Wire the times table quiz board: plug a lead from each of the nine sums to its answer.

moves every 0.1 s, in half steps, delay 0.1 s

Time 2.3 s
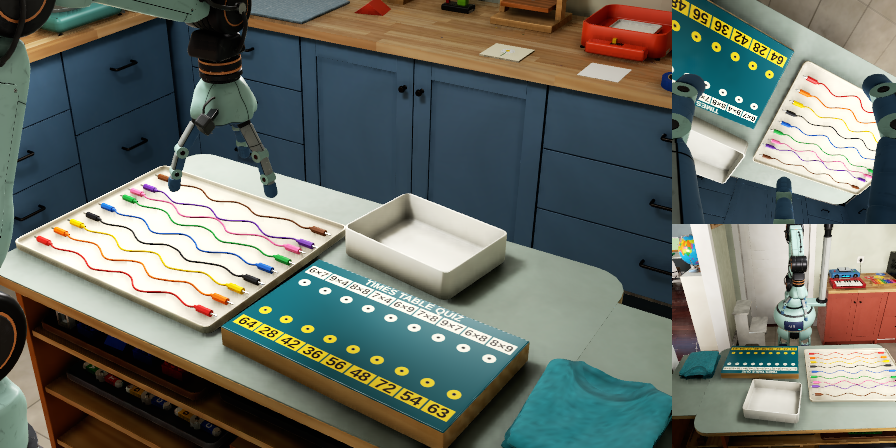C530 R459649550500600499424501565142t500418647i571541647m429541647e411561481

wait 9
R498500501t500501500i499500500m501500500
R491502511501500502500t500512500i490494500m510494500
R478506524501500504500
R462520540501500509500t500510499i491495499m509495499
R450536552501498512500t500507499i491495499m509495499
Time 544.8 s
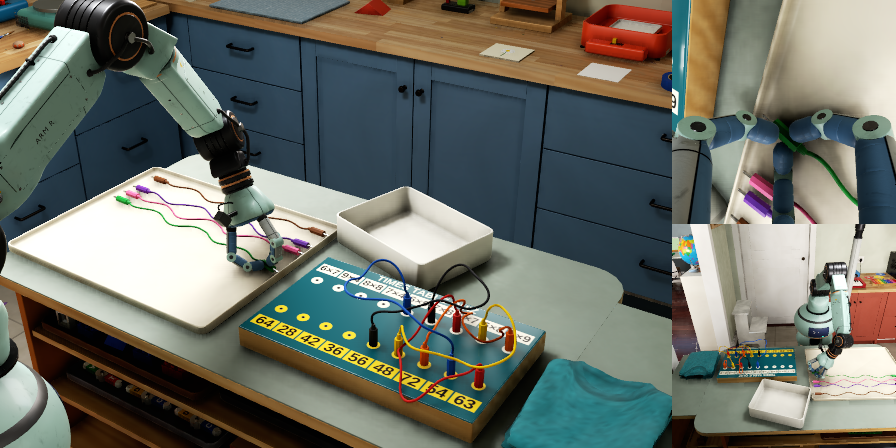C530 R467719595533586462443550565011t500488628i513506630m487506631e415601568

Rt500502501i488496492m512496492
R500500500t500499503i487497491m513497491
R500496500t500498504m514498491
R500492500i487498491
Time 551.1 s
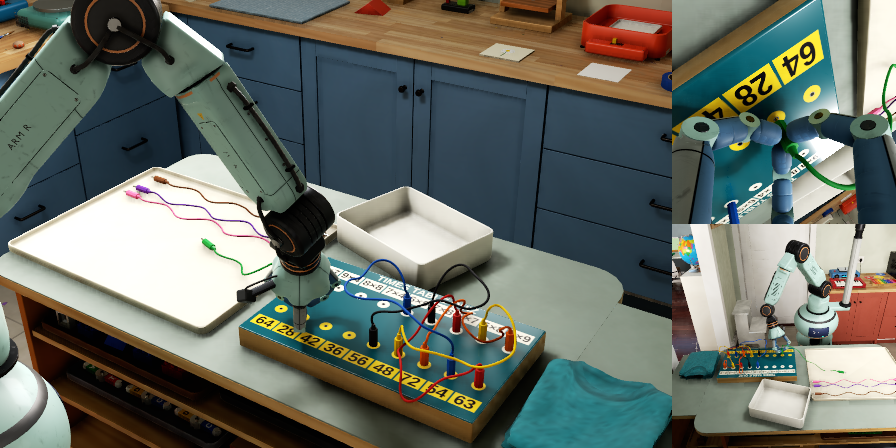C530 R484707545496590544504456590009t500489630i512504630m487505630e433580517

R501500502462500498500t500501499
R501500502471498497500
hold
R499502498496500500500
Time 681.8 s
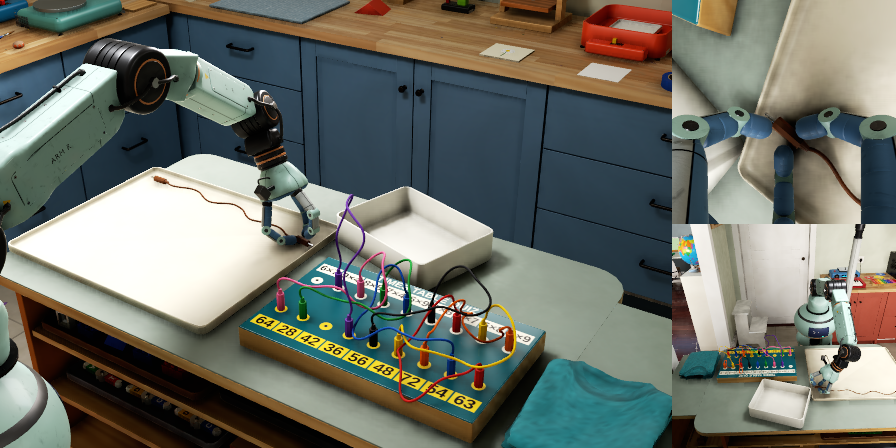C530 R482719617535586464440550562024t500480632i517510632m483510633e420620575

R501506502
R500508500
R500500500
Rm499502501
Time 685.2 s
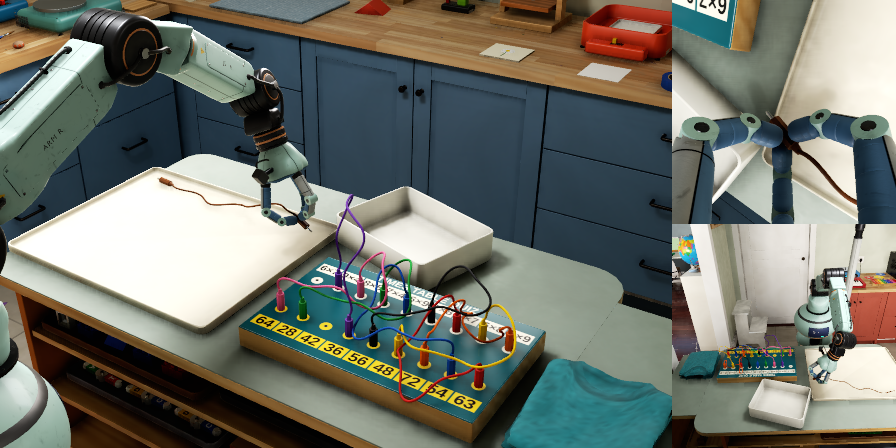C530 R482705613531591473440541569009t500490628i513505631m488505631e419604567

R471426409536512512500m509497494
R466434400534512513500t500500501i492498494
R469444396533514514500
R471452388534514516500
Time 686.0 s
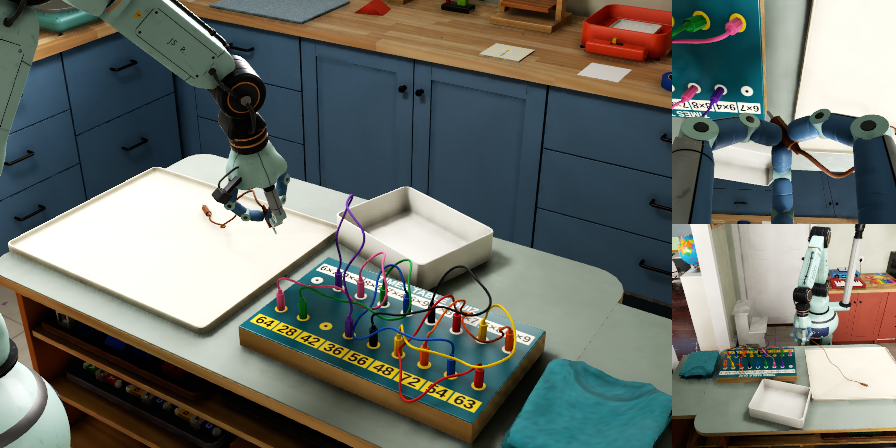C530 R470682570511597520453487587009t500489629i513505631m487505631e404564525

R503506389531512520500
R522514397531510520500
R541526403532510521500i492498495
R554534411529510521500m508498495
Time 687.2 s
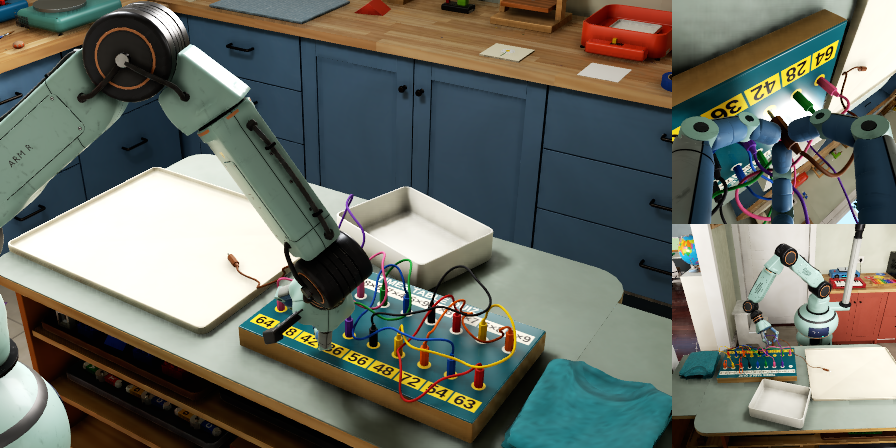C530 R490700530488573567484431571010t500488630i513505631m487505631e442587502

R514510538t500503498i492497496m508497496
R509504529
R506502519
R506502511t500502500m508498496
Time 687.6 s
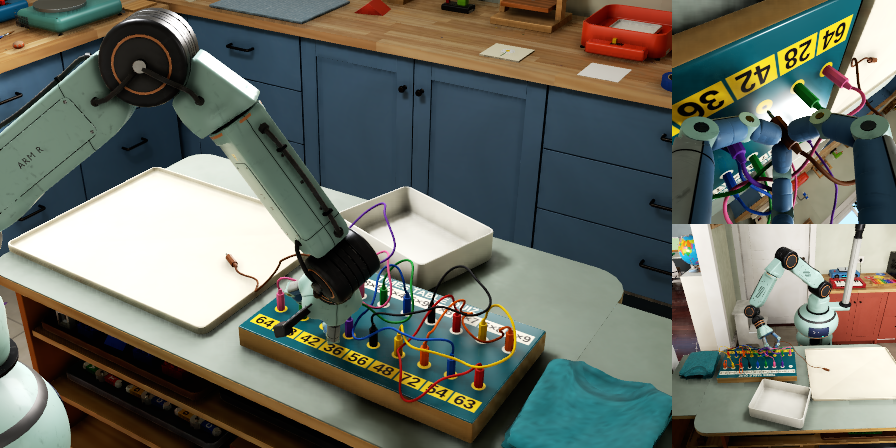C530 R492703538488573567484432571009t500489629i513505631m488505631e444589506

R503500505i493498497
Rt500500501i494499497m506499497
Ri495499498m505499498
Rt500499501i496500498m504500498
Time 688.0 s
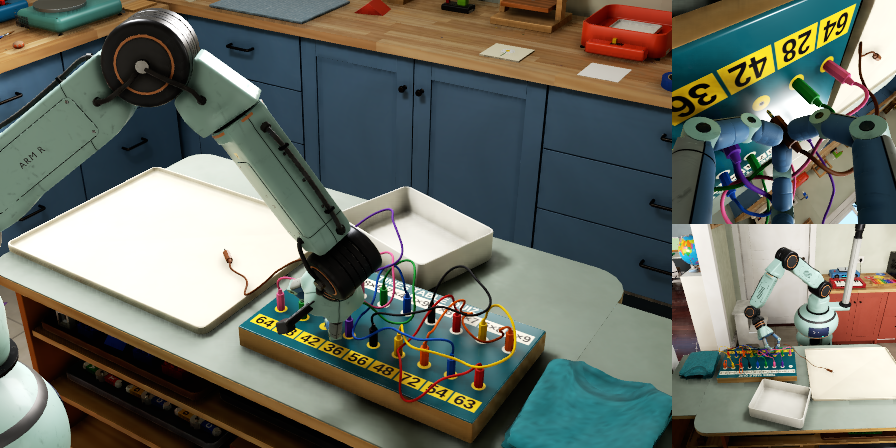C530 R493703540488573567484432571008t500490629i513505632m488505632e444590506

Rt500499502
R500502500498500501500i497500499m503500499
R499504498t500499501m503501499
R500504496498500501500t500499501i498501499
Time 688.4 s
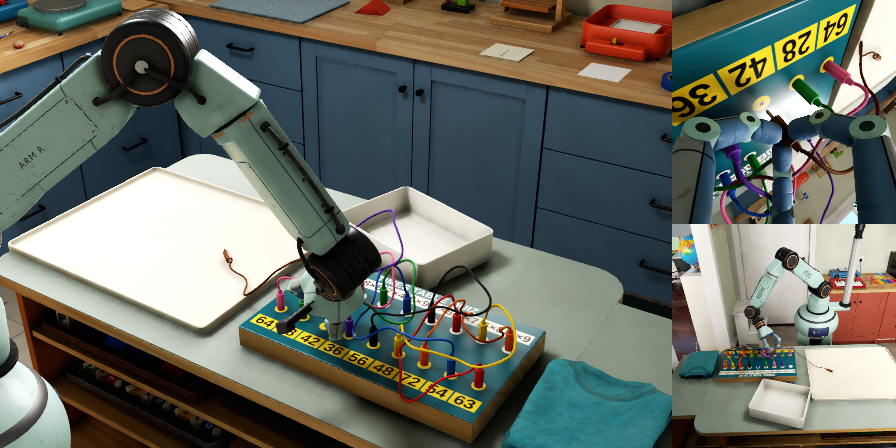C530 R493703540488573567484432571009t500489631i513505632m488505632e444590506

R500504496496500502500m502500499
R499504498i498501499m502500499
Rt500498501i499501500m500501500
Ri499501500
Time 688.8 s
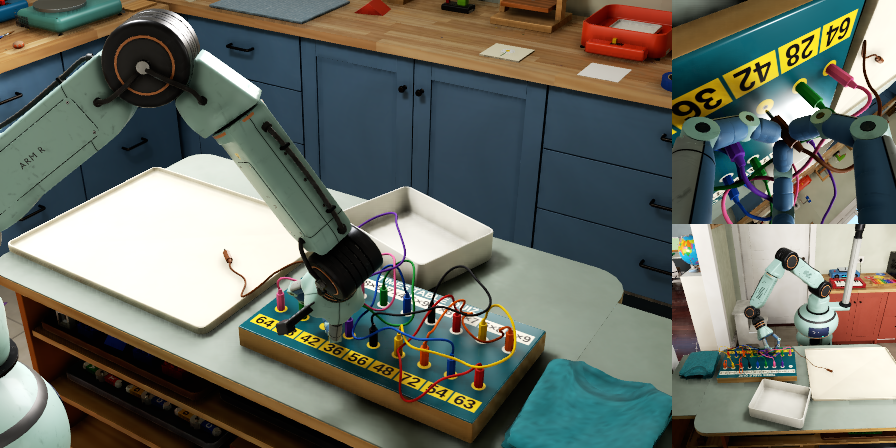C530 R493704539487574566485433573011t500488632i513506633m488506633e445590507

Ri499501500m500502500
Rm501501500
hold
Ri498501500
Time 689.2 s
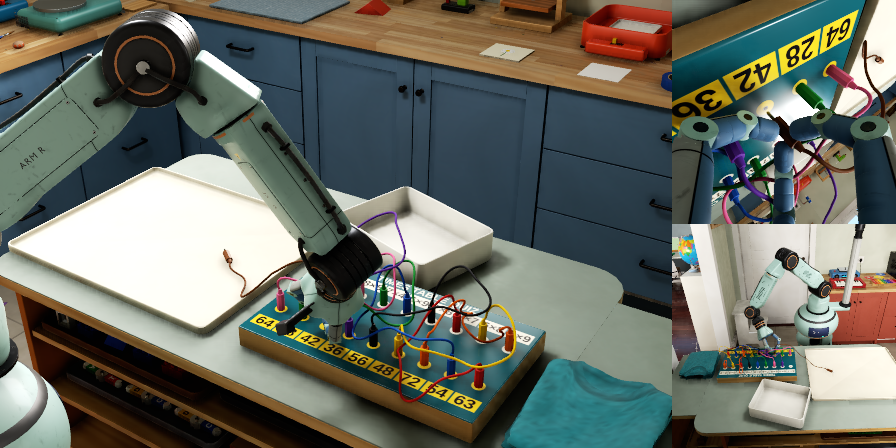C530 R493704539487574566485433573013t500486633i513507633m487507633e445590506

Rm502500499
hold
hold
Ri498500499
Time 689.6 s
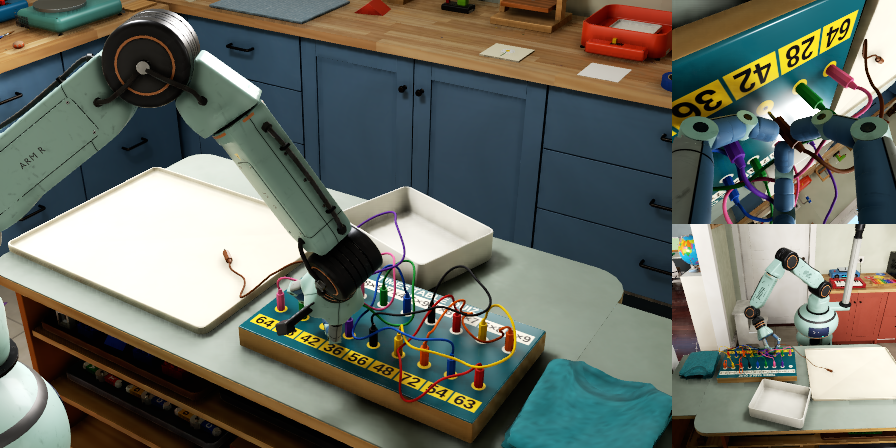C530 R493704539487574566485433573013t500486633i512508633m487508633e445590506

hold
hold
R500502500i498499498m503499498
hold
hold
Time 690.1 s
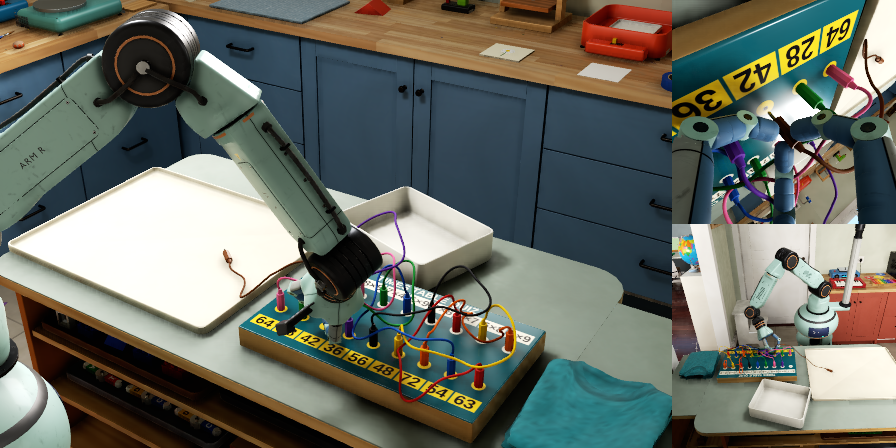C530 R493704539487574566485433573013t500486633i512508633m487508633e445590506

hold
R497502499
R496504500
R497506499
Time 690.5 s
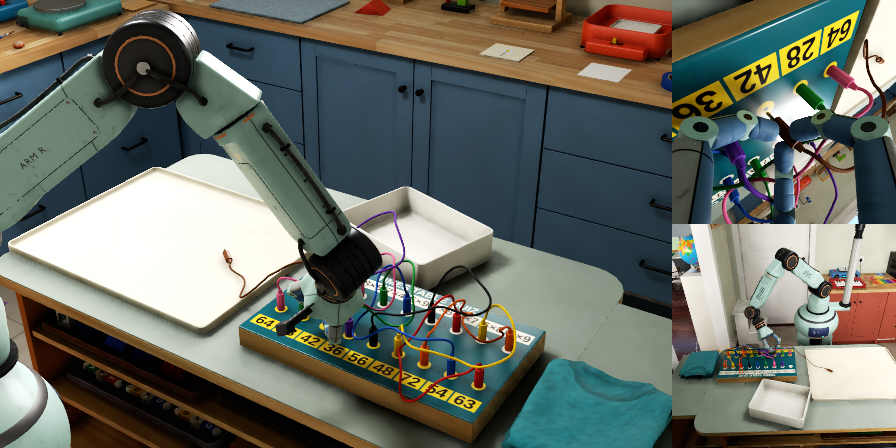C530 R493705539487574566485433573012t500486633i513507633m487507633e445590506

R500506500
R500504500
R500504500i497500499m504499499
R499504498m504499498
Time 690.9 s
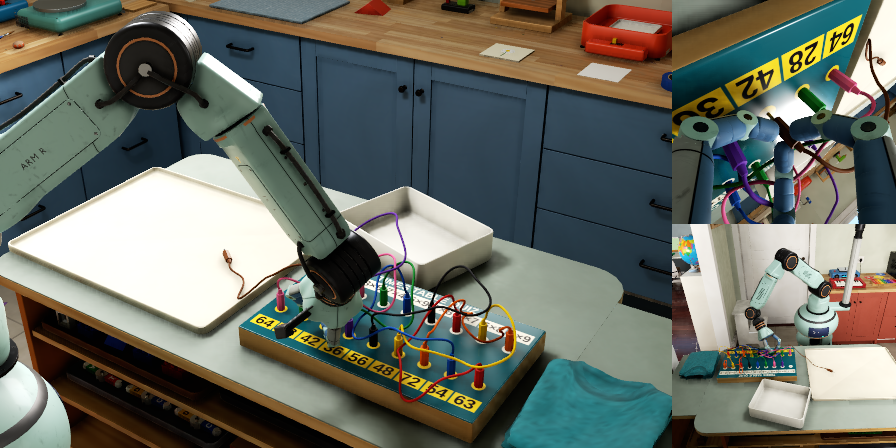C530 R492706539487574566485433573012t500486633i513507633m487507633e445591506

hold
R502502499
Rm503498498
R500502500
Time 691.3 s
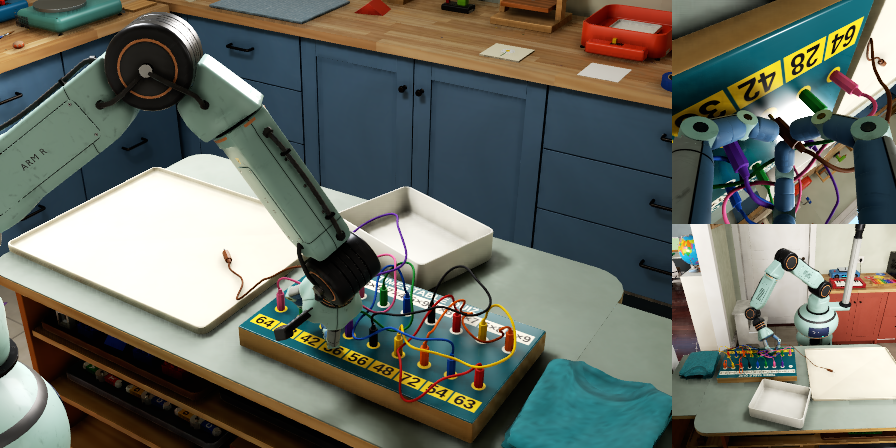C530 R492706538487574566485433573012t500486633i513507633m488508633e445591506

hold
hold
hold
hold
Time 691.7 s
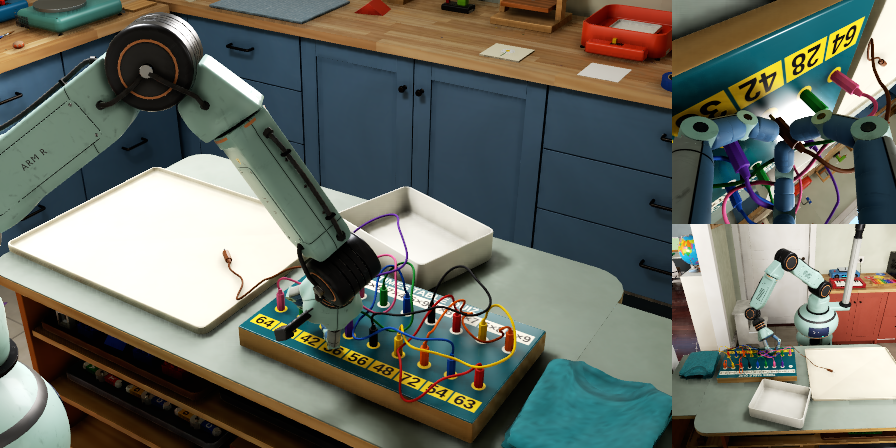C530 R492706538487574566485433573012t500486633i513507633m488507633e445591506

Ri496499499
Rm504498498
Ri496499498
hold
R500500500495500498500
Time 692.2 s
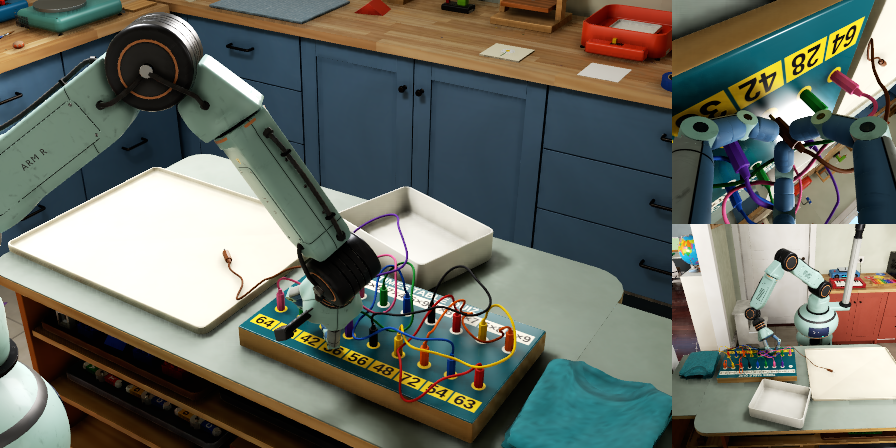C530 R492706538487574566485433573012t500486633i512507633m488507633e445591506

R500500500486496496500
R501500502478492494500i496500498m504498498
R501500502473492492500
R501500502467490490500
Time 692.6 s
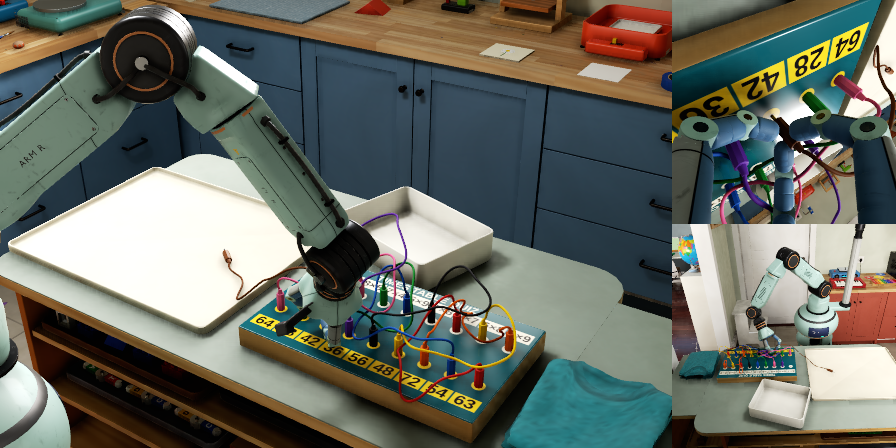C530 R492706538488580558481440578012t500486633i512507633m487507633e443589509

R503500501465488490500
R501500502462488489500m505498497
R501500502462488489500
R501500502464490488500
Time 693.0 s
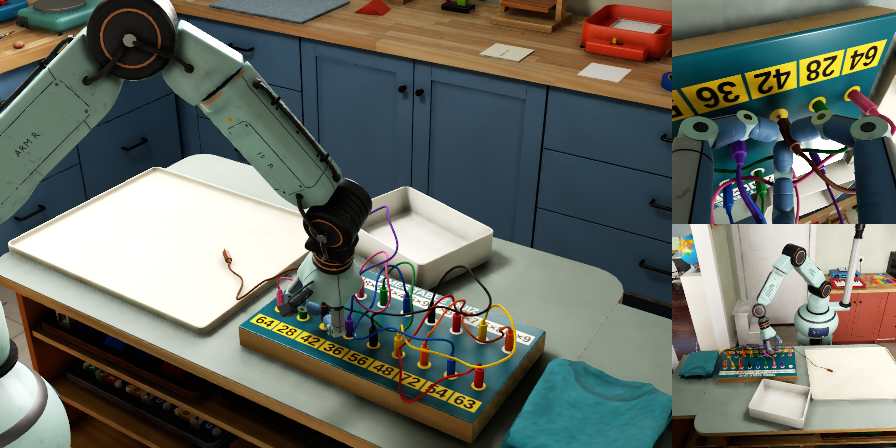C530 R493706538491593535470464588012t500486633i512507633m487507633e438584516

R499502503465490490500
R499502503468490492500
R501502502473492492500m506499497
R500502500481494494500
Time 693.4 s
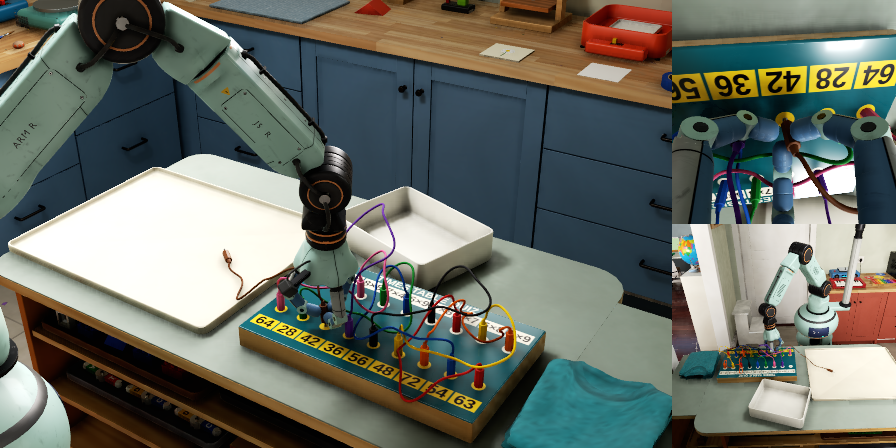C530 R493706538497600509461491592012t500486633i513507633m487506633e433582522

R500502500489496497500i495499498m506500497
hold
Rm507500497
hold
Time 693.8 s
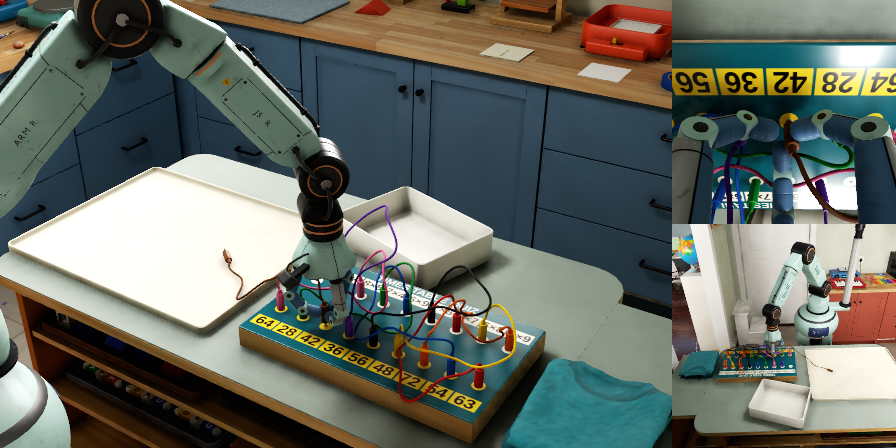C530 R494706537501600500458500591013t500486633i513507633m487506633e432581525

Ri495498497m507500497
hold
R500504500i494499497m507500497
R498506501
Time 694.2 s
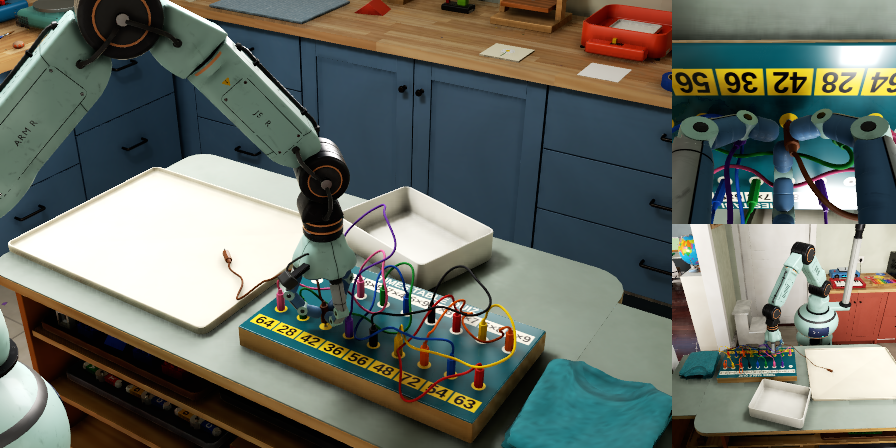C530 R494706537500600500458500591013t500486633i513506633m487507633e432581525

R496506505m507500496
R497506506i493500497
R497504506
R499504503
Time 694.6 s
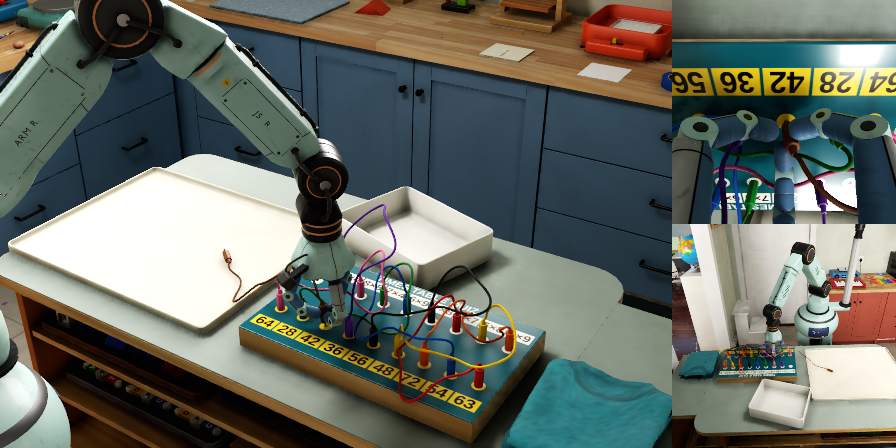C530 R493707538501600500458500591012t500486633i513506632m488507632e432582525

R501506497i493501498
R502506495i493502498
R501506497
R500506500m506499498
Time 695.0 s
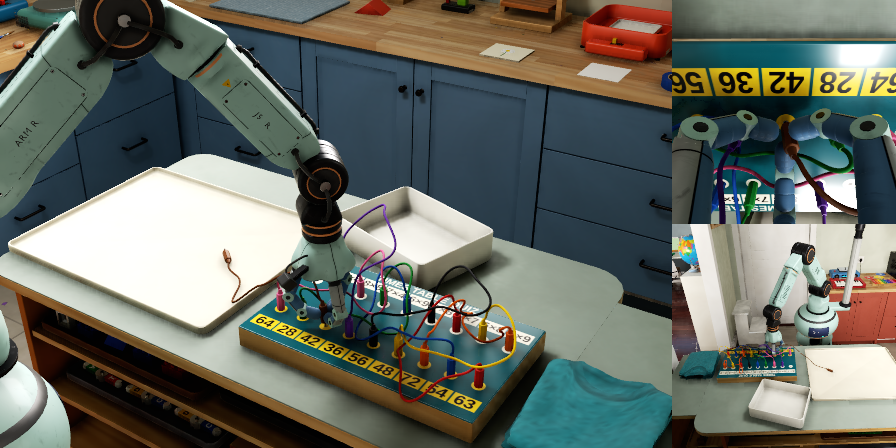C530 R493708538500600500458500591012t500486633i513506633m488508632e432582525

R497506504i493501497
R497506506m507498498
R497506506
Ri493502498
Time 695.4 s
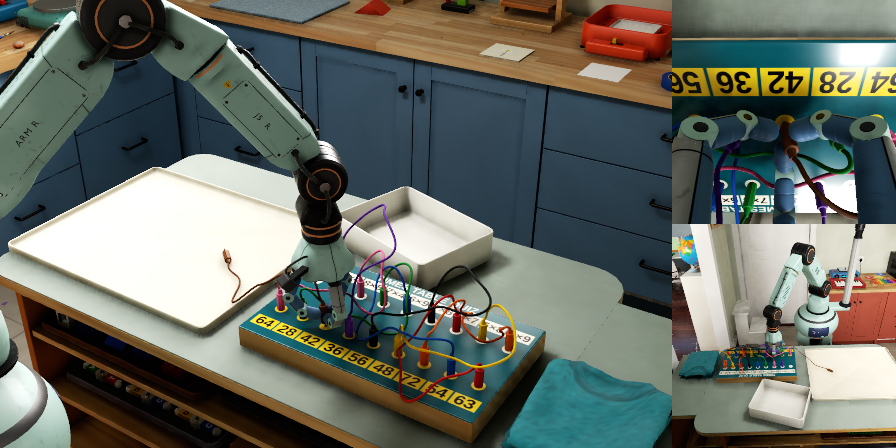C530 R493708539501600500458500591012t500486633i512506632m488507632e433582526

Rm506500498
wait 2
R498502501t500497500i497504499m503502499
R500500500m503503499
R500500500i498504499
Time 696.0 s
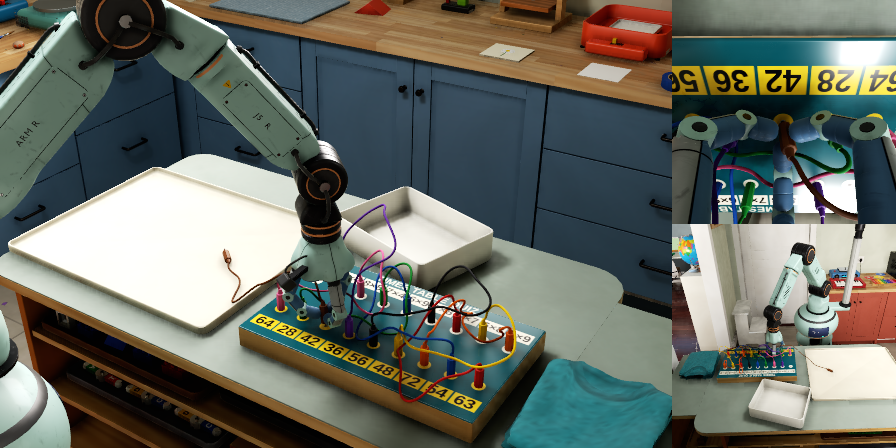C530 R493708539500600500458500591012t500485633i512508632m488506632e432582526

Rm502503500
R500498500i501500500m500502500
Ri504498501m498501501
Ri504498501m497501501
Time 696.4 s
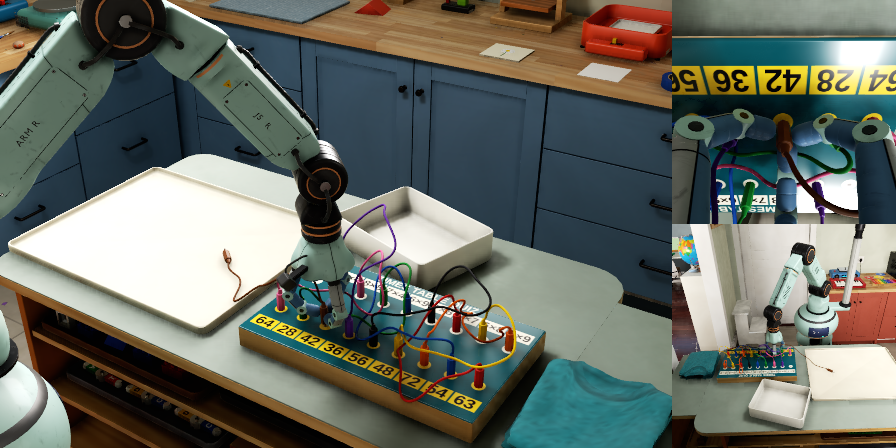C530 R493708539500600500458500591014t500483633i510511632m490509631e432582526

R500498500t500506500i498495501m502496501
hold
Rt500505500i496497500
Rt500503498i497498498m503497498
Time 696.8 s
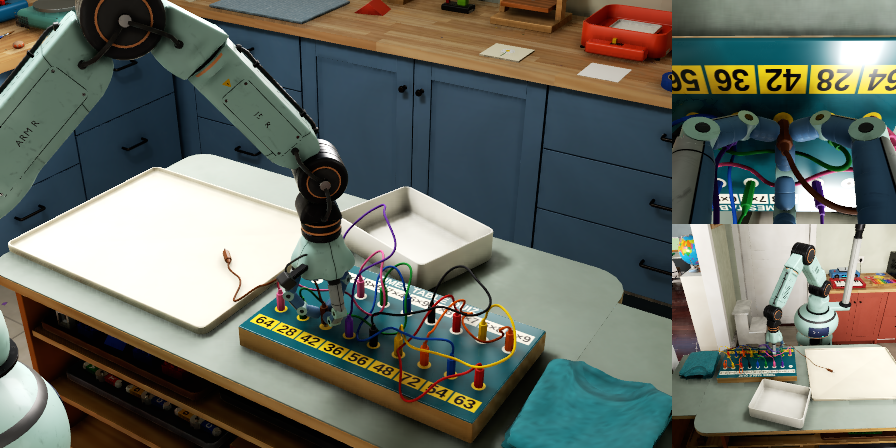C530 R493708539500600500458500591010t500487633i511507634m490507633e432582526

Rt500508494i489494492m510493492
Rt500513491i484490486m516490487
Rt500514490i482489484m517489485
hold
hold
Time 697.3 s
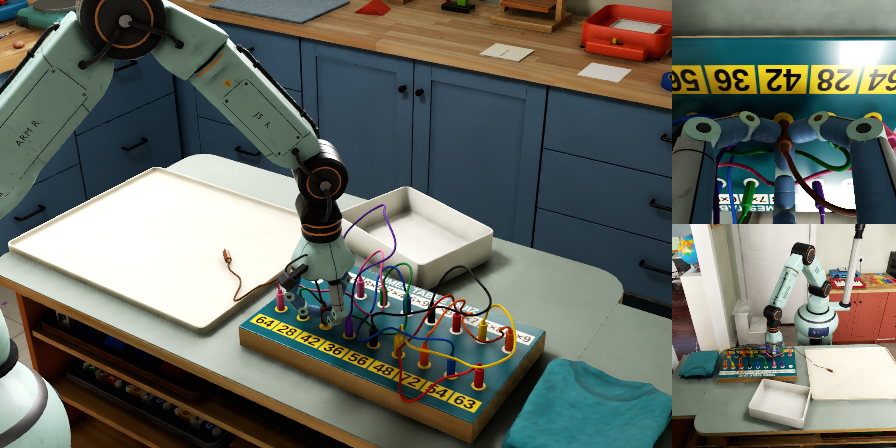C530 R493708539500600500458500591007t500488633i510506633m491506632e432582526

hold
Rt500519485i477486477m523486477
R500500500t500520484i475485475m524485475
R500504500t500520483i475485474m525485474
R500508500
R500512500
R500514500
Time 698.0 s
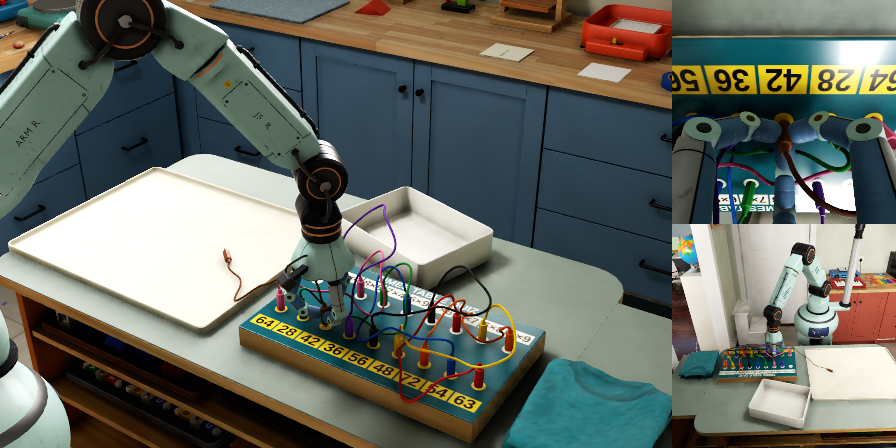C530 R493708539501600500458500591007t500489633i510507633m490506632e433582526

R500516500
R500518500
R500520500
R500518500
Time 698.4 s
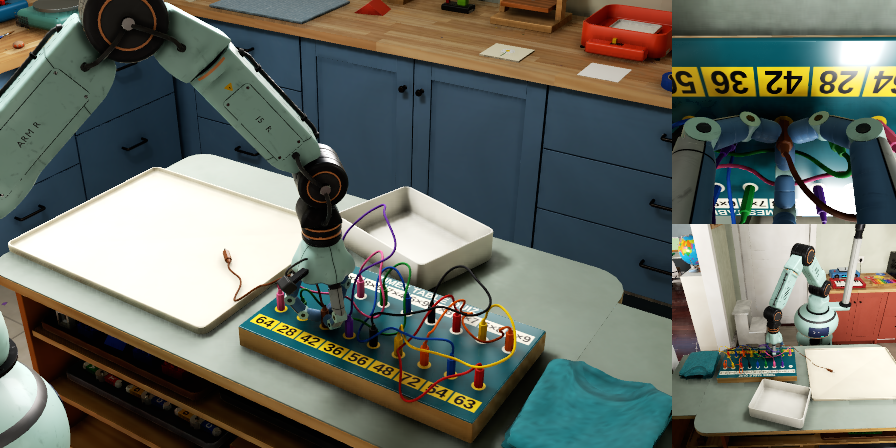C530 R493710539501600500458500591007t500489632i510507632m490506632e433583526

hold
hold
R499510498
R499502498
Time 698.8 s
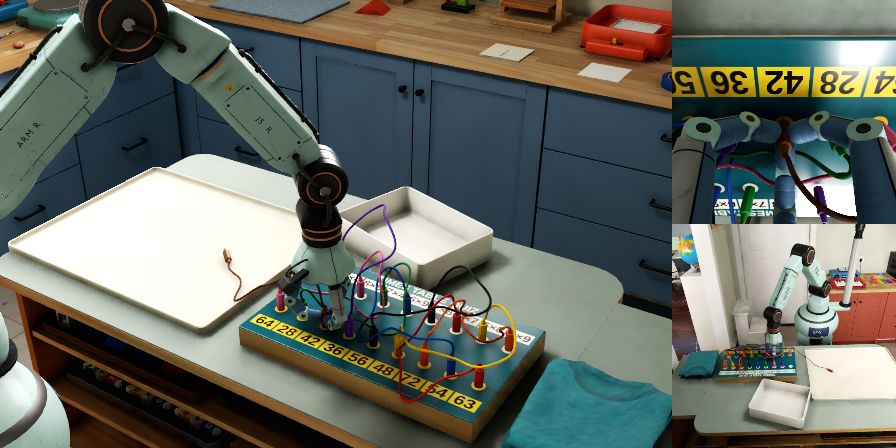C530 R493710539501600500458500591007t500489632i510507632m490506632e434583526

R497498499
R497496499
hold
R500496500
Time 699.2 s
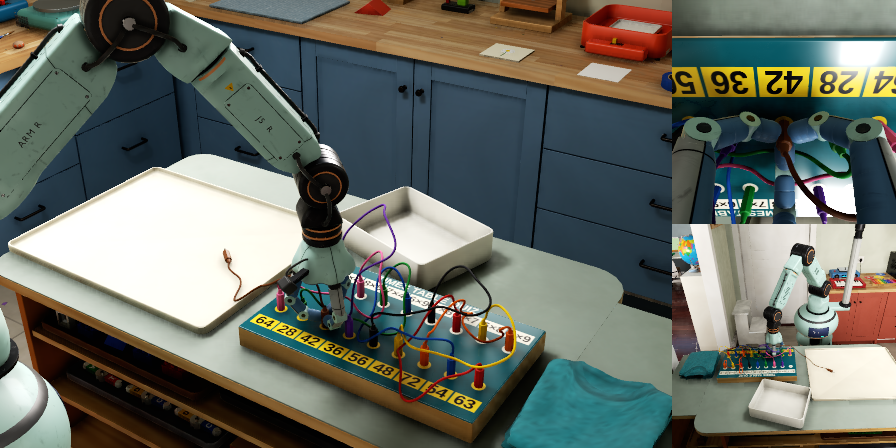C530 R493710539500600500458500591007t500489633i510507633m490506633e433583526

hold
hold
hold
hold
R499492498
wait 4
R498492501
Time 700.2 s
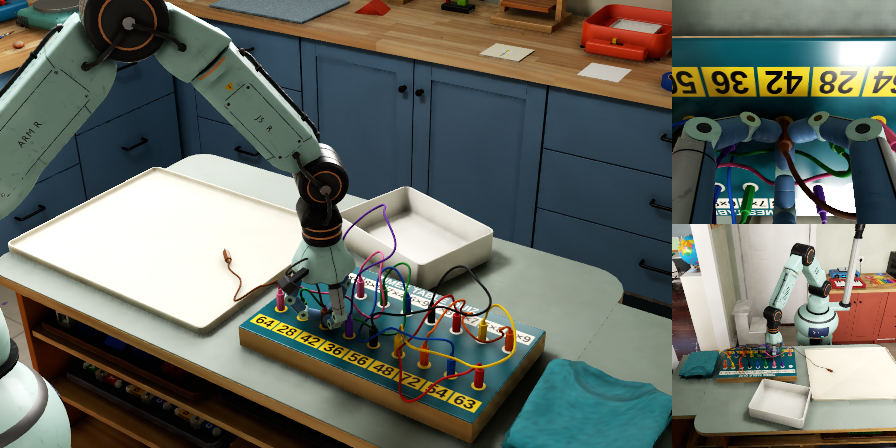C530 R493709539500600500458500591007t500489633i510507633m491506633e433583526

hold
hold
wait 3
R499490498
R499484498
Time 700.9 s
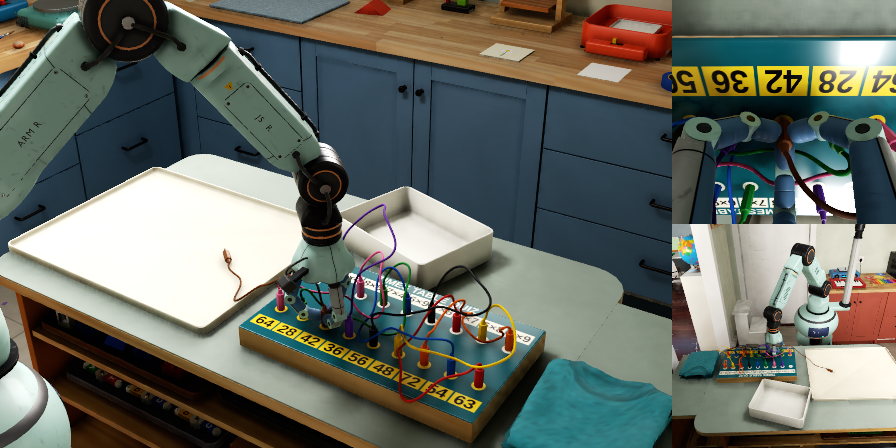C530 R493709539500600500458500591007t500489633i510506633m491506633e433583526

R499484498
R499488498
R500494500
hold
